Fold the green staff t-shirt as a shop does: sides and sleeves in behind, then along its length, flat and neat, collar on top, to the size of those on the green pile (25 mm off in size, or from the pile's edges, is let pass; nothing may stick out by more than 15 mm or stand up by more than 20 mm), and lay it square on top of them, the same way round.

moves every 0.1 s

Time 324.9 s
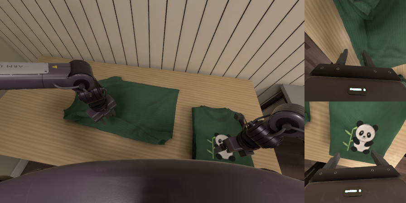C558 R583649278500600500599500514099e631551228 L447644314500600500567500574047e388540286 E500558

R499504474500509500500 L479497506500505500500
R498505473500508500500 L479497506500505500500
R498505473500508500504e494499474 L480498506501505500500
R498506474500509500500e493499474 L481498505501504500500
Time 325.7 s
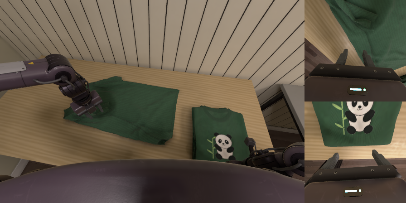C558 R583654256501600500599499488106e623552202 L431642320501600500576500565047e380541276 E500558

R497506482500506501500e475519462 L488498502
R498505484500505500500e481508474 L490499502500502500500
R499504488500504500504e488500484 L493499502500502500500
R499503491e493496493 L495499502
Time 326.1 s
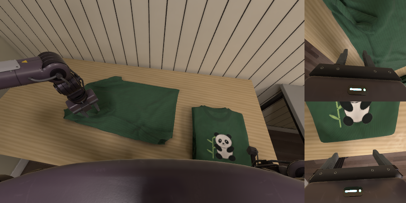C558 R582657250500600500598500480110e614557189 L427641321501600500578500562047e379541274 E500558

R500502494500502500500e498495497 L497499501
Re500497500
hold
R500500499
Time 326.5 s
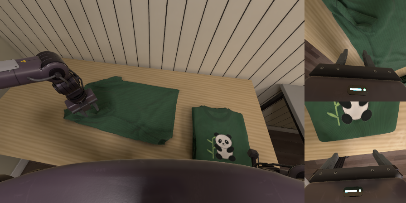C558 R581657249500600500598500479110e613555188 L426641322501600500578500562047e379541274 E500558

hold
L500500499500501500500
hold
R500500500
hold
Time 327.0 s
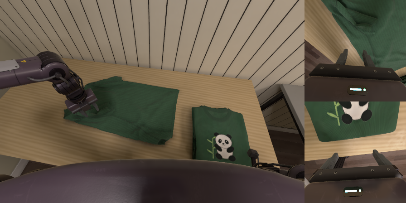C558 R582657249500600500598500479110e614555188 L426641322501600499579500561047e379541274 E500558

hold
R500500499
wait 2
R501502499e504497506
R501504500500499500500e509496508
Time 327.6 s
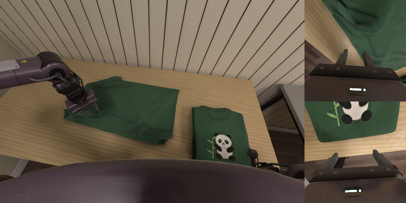C558 R582658249500600500598500479110e614555189 L426642322501600499579500561047e379541274 E500558

R501507500e510497510
R501510500e510498513
R501512501500499500500e514497517
R501513501e515496522
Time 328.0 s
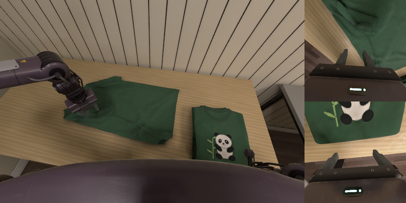C558 R582663250500600500598500480110e619553195 L426641322501600500579500561047e379541274 E500558

R501513502e515496526
R501514502500499500500e517496529
R501513502e515495532
R501511501e513494533
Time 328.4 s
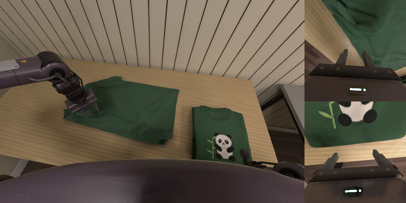C558 R583669251500600500598500481110e626551208 L426641322501600499579500561047e379541274 E500558

R501509502e510496529
R501507502e507499520
R500504502500499500500e504501515
R500502502e503501512
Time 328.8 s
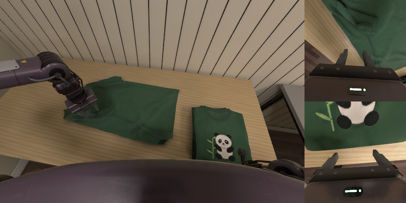C558 R583672252500600500598500482110e629551217 L426642321501600499579500561047e379541274 E500558

R500501502e503500510
R500501502e503499511
R501500503e502499511
R501499503e503498510
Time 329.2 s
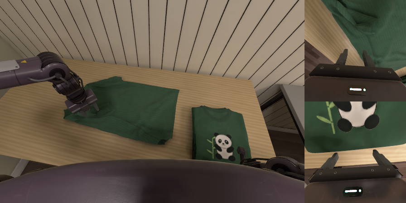C558 R583672254500600500598500482110e630550221 L426642321501600499579500561047e379541274 E500558

R501500502e501500507
R500500503e502500507
R501499503e501500508
R501499503e501499509
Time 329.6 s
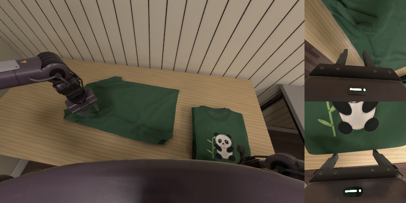C558 R584672255500600500598500482110e630550224 L426642321501600499579500561047e379541274 E500558

R500500502e501501506
R501499504e501500506
R501500503e501500507
R501500502e501500506
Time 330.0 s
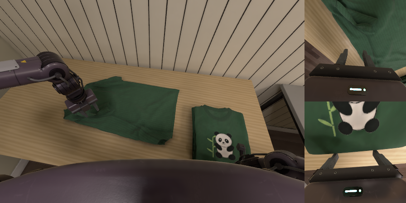C558 R584672257500600499598500482110e631550226 L426642321501600499579500561047e379541274 E500558

R501500502e502500505
R500500501e501500506
R500500501e500500506
R500500501e500500505
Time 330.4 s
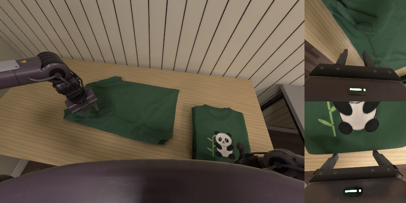C558 R584673258500600500598500482110e631549228 L426642321501600499579500561047e379541274 E500558

hold
hold
hold
R500498497 L500499499501499500500
R499497495 L500499500
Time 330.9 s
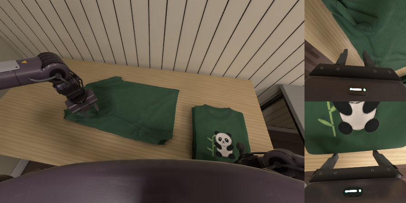C558 R584673257500600500598500482110e631549228 L426642321500600500579500562047e379542273 E500558

R498496492e500495497 L501500501500498500500e501501501
R498495491501499500500e501494498 L502500502500497500500
R498495493e499495493 L503500503500496500500
R498493496501498500497e499496493 L503501504500495500500
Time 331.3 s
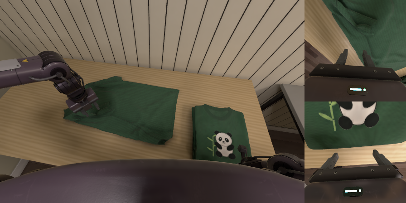C558 R583670255500600500599500483110e631547226 L427642323501600500576500565047e380541275 E500558

R499491497500497500500 L504502504500495500500
R499489498500496500500 L505501506500494500500
R498486501500494500500 L505501507500493500500
R497484503500493500500 L506501507500492500500
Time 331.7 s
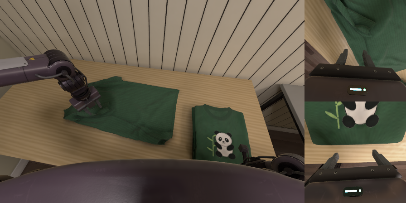C558 R583665255500600501599500490107e630544222 L429643326500600500569500572047e382541278 E500558

R495482504500491500494 L506501507500491500500
R495482503500490500491 L505502507500491500500
R496486503500492500500 L505501506500493500500
R498490503500494500500 L504500505500495500500
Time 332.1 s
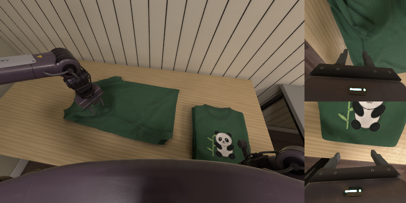C558 R581658257500600501600500503098e629542219 L431643329500600500560500580047e384542282 E500558

R499492502500495500500e499510489 L503501504500495500500
R498493502500495500497e496521478 L503501504500495500500
R499494502500495499500e493531473 L503500504501495500500
R498495501500494500500e488537473 L503500504501495500500
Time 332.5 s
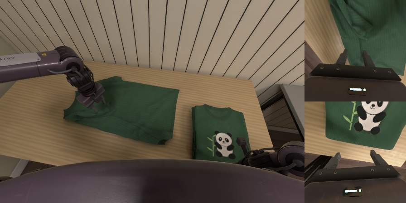C558 R580655258500600500599500511095e626550209 L433644331500600500553500585047e386542284 E500558

R496496503500494500500e488539478 L504501504500494500500
R495497503500494500496e487537485 L504501505500494500500
R495497507500492500500e499520504 L506501508500493500500
R494498508500490500497e512499525 L507503510500490501500
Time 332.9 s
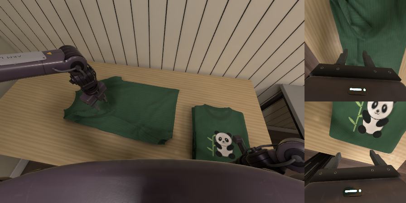C558 R579654260500600500598500521091e622564204 L435644335500600500545500589047e389543287 E500558

R494499511500489500500e519485540 L508503512500488500500
R493499513500488500496e518483547 L509503511500488500500
R492498516500486500500e515483553 L509502511500488500500
R491499517500485500496e512483554 L508502511500488500497
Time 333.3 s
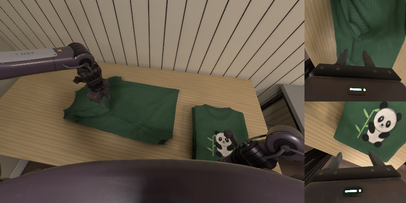C558 R575653266500600500592500540084e629557222 L439646340500600499528501596047e393544291 E500558

R491499520500485500500e506484555 L508502511500488500500
R490498522500485500497e502484552 L508502511501488500497
R490498523500484501500e498487546 L508503511501488500500
R489499523500483501496e495492541 L508502511500487500500
